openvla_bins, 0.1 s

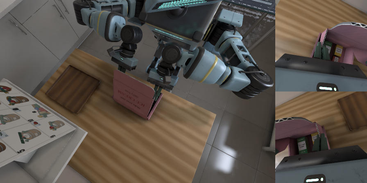R -90 -64 628, -31 80 51, -81 -51 30, 2. L 78 26 587, -24 82 51, -92 -36 14, 3. Base. Camera 717, -6 -36 -93

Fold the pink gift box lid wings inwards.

130 126 134 116 121 129 8 131 126 134 115 124 133 8 128 128 128
